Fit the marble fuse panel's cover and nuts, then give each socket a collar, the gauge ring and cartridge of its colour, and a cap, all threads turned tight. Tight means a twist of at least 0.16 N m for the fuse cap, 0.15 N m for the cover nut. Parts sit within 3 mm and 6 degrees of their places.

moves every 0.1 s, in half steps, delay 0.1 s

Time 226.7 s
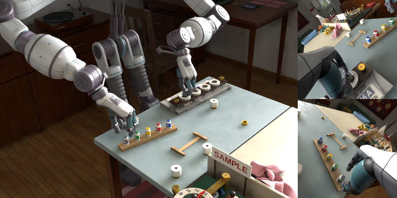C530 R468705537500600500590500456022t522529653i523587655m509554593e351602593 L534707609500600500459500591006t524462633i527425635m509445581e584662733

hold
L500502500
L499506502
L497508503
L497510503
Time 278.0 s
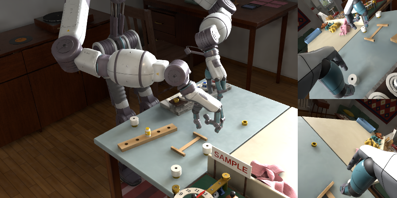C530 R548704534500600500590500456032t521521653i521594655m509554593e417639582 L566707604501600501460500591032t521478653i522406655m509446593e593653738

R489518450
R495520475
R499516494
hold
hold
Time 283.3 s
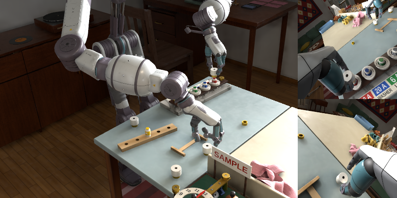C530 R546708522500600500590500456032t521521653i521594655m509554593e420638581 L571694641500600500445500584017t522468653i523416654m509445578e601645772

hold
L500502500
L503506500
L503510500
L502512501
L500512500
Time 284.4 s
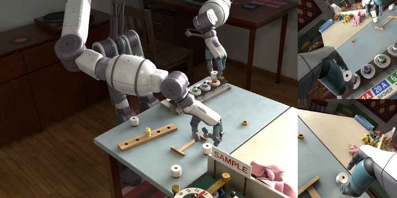C530 R546708523500600500590500456032t521521653i521594655m509554593e420638581 L572699641499600500445500583017t522468653i523416654m509445578e600646772

L500512500
L500510500
L500510500
L500512500
L500510500
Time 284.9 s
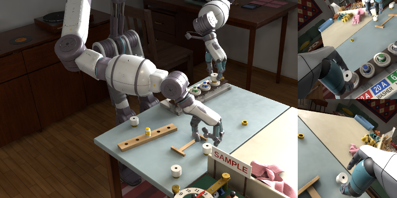C530 R546708523500600500590500456032t521521653i521594655m509554593e420638581 L572702641499600500445500583018t522468653i523416654m509445578e599647773

L500498500
hold
hold
hold
hold
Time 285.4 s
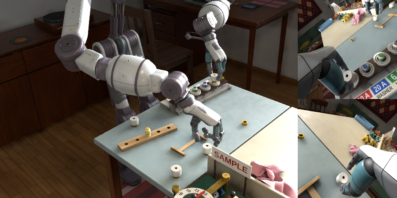C530 R546708522500600500590500456032t521521653i521594655m509554593e420638581 L572702641499600500445500583018t521469653i523416654m509445578e599648773

hold
L501500498t502489498i501510498
Lt500496499i500504499
Lt500501500i500499500
hold
Li500499500
Lt500500499i500499500
Lt500502500i500497500
Lt500503500i500496500
Lt500503500i500498500
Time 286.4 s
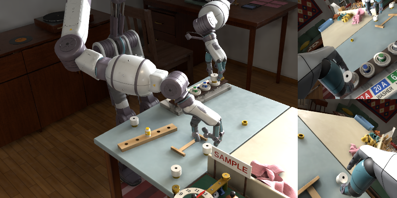C530 R546708523500600500590500456032t521521653i521594655m509554593e420638581 L572702641499600500445500583023t521472653i523413654m509445578e599648773

Li499499500m500501503
L500500503t500501500i499499500m500500507
L514500521m500500507
L526500541501500498500m500500508
L506500528i500499500m500500507
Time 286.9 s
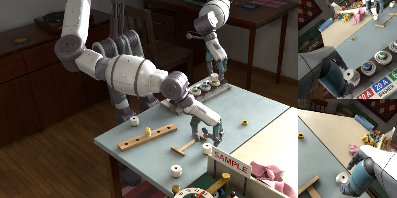C530 R546708522500600500590500456032t521521653i521594655m509554593e420638581 L574702644500600500444500583026t521474653i522411654m509445585e599647775

L473500499m500501506
L450500480
L441500478m500500502
L440502479e487526461
L448500478i501511499e489522460
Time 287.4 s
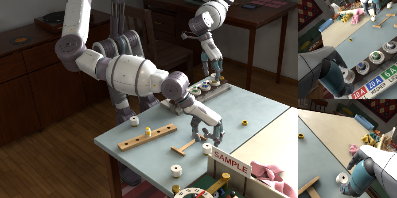C530 R546709522500600500590500456032t521521653i521594655m509554593e420638581 L566702643500600500444500583030t521474653i521402655m509446592e597650773

L495500465i501509499e497508462
L546502453i500502500e508494468
L566502469i500499500e513482493
L560500499e514478521
L555498518i500498500e515474535
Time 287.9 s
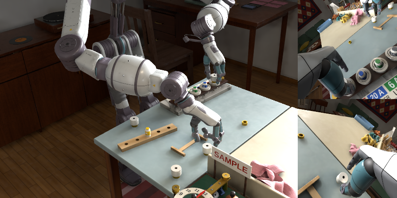C530 R546709522500600500590500456032t521521653i521594655m509554593e420638581 L570703635500600501445499583028t525477653i522411654m509446593e597651765

L559500522t493494499e517474537
L565500522t490488499e514472537
L558500521t491482499e511474537
L508502535t497488499e503486541
L451506551t501498500e494502539
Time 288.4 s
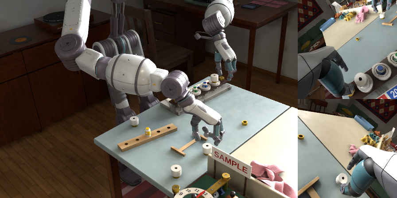C530 R547708522500600500590499456032t521521653i521594655m509554593e420638581 L583702641500600501444500583025t519473653i522410654m509445593e600644774

L432498530t503503500
L440496498
L448500481
L444504480
L441504481i501509500
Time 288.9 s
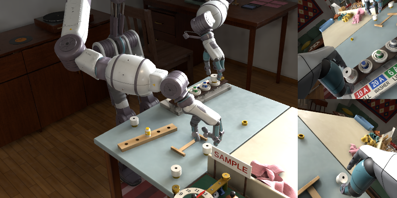C530 R546708523500600500590500456032t521521653i521594655m509554593e420638581 L569702644501600500444500583030t521474653i521401655m509445593e598648775

L448502478i501511500
L493500464i501509500e499506460
L545502451i500501500e512488466
L568502470i500498500
L561502501
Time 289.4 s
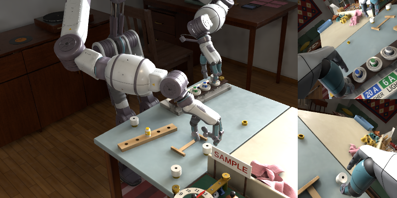C530 R546708523500600500590499456032t521521653i521594655m509554593e420638581 L567703635500600501444500583025t522474653i522412655m509445593e596652765

L555498518
L562500522t493495500
L565500522t490488499
L558500521t490481499
L505504535t496487499e504484539
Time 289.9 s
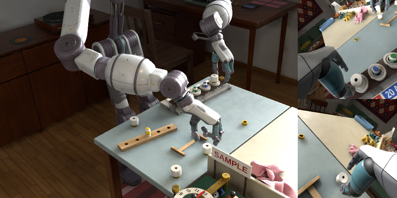C530 R546708523501600500590499456032t521521653i521594655m509554593e420638581 L581702640500600501444500583029t521477653i522410655m509445593e599646772

L452504549t501498500e494496539
L431500531t503503500e489512514
L439498499e488524483
L447502483e488528467
L445502479e486530466
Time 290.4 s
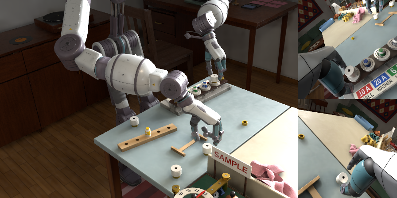C530 R546708523500600500590499456032t521521653i521594655m509554593e420638581 L571703645501600500444500583028t521473653i521404655m509445593e598647777

L442502479t500501500i501509499e485530462
L448502478i501512499e486526460
L495498465i501510499e497510462
L546500450i500501500e508492468
L566504469e513482493
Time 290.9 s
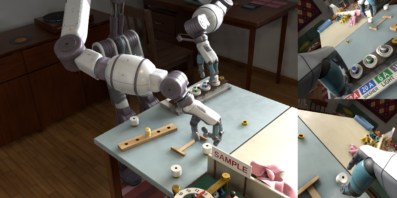C530 R546708523501600500590499456032t521521653i521594655m509554593e420638581 L563703638501600500445500583025t521474653i522413654m509445593e595653767

L561500501i499497500e515478523
L553500520i500498500e515476535
L562500522t493495499
L566500520t490488499
L558502521t491481499
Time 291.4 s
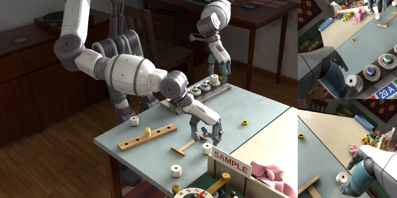C530 R545707523501600499590499456032t521521653i521594655m509554593e420638581 L578703639500600501444499583038t524486654i522410654m509445593e599648770

L507504536t496486499
L452504549t501498500
L431500531t503503500e490512515
L439498499e491518482
L447500483e489526466
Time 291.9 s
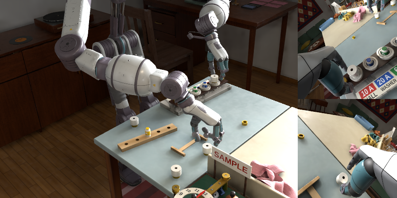C530 R546708523500600500590499456032t521521653i521594655m509554593e420638581 L573703646500600500445500583024t521472653i522409654m509445593e598646779

L445502479e486530466
L442502479i501509500e485530462
L450500480i501512500e486524463
L496498479i501510499e498504477
L550500479i500501500e512484494
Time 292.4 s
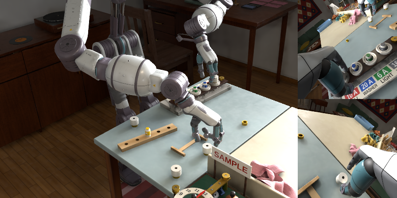C530 R546708522500600500590500456032t521521653i521594655m509554593e420638581 L561704641500600500445500583025t521474653i522411655m509445593e595653770

L565500493i500498500
L545504511
L523498513t500501500
hold
hold
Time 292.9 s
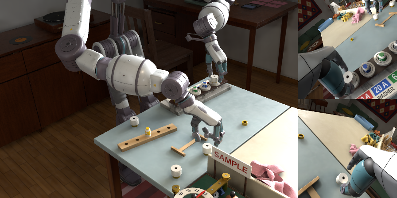C530 R546708523500600500590500456032t521521653i521594655m509554593e420638581 L572704641500600501445500583026t521474653i522410655m509445593e598649772

L498502499
hold
hold
hold
L502500501
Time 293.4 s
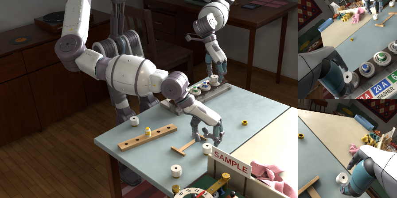C530 R546708522500600500590500456032t521521653i521594655m509554593e420638581 L572704641500600501445500583026t521475653i522410655m509445593e598649772

hold
hold
hold
L513500526
L521500548497500500500
L500500531
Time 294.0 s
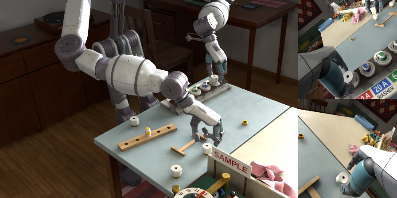C530 R546708522500600500590500456032t521521653i521594655m509554593e420638581 L573704642500600501445500583026t521475653i522410655m509445593e598648774

L467500499
L448502481e491524464
L439502476e489526460
L438502478i501510499e486528460
L452500479i502512499
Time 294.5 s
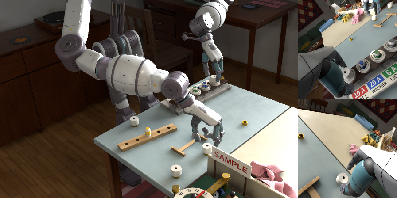C530 R546709522500600500590500456032t521521653i521594655m509554593e420639581 L567704643500600499444501583031t521475653i521401655m509445593e596650774

L502500463i501507499
L550502451i500501500
L565502470i499498500
L559502504e518474519
L555498519e518470532
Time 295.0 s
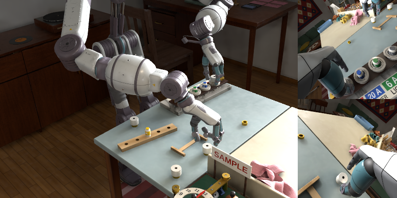C530 R546708522500600500590500456032t521521653i521594655m509554593e420638581 L569704635500600500445500583026t522475653i522411654m509445593e596652767

L560498521t493495500e516472534
L565500522t491487499e514472534
L554502523t492481499
L501502537500500500500
L447504550t501499500
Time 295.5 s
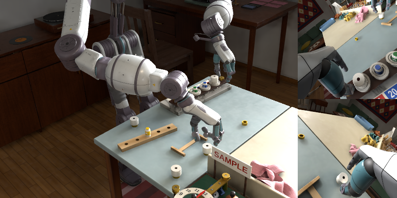C530 R546708523500600500590499456032t521521653i521594655m509554593e420638581 L583704641500600499444501583026t520474653i522410654m509445593e600645775

L430500529t503503500
L440498498
L448500481t501502500e491522464
L442504479
L440504479i501511500
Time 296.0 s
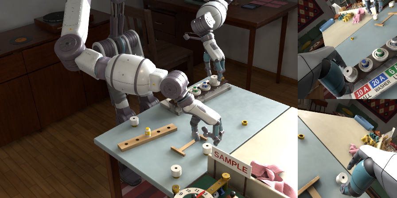C530 R546708523500600500590499456032t521521653i521594655m509554593e420638581 L570704645501600499444501583030t521473653i521401655m509445593e597649776

L451502478i502513500
L500498462i501509500
L550500451i500501500e512490466
L567502472i499498500e519476492
L559502504
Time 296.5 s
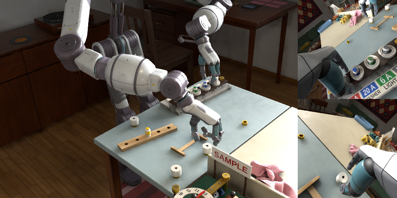C530 R546708523501600500590499456032t521521653i521594655m509554593e420638581 L565704636500600500444501583024t521474653i522413655m509445593e595653766

L556498520i500498500
L562500522
L568502524t489494500
L563502528t484488499
L514502527t483483499
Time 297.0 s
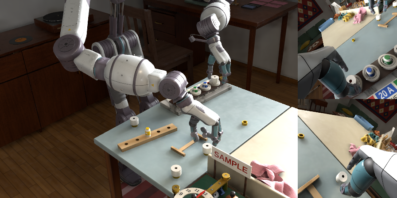C530 R545708522501600500590499456032t521521653i521594655m509554593e419638581 L577704639500600500444500583038t536487654i522410655m509445593e598648772

L452502521t490490498e495506509
L437500505t498499500
L455496486501494498500t502503500
L479500485502466501500
L497504495502434501500
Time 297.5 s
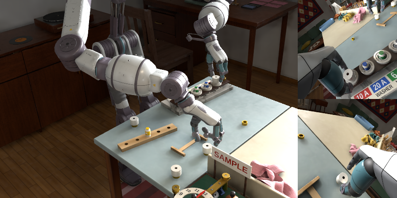C530 R546708522500600500590499456032t521521653i521594655m509554593e420638581 L572704641500600499443501582024t519472653i522410655m509445593e597650774

L502504501501418498500e449568436
L500500500501414498500
L498498499503414497500
L497502500504420498500e439556420
L498500499503448497500
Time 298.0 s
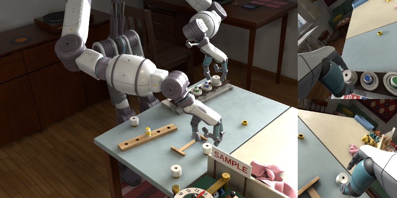C530 R546708523500600500590500456032t521521653i521594655m509554593e420638581 L572704641499600499403499525026t521474653i522410655m509445593e583667757

L500500500
hold
hold
hold
hold
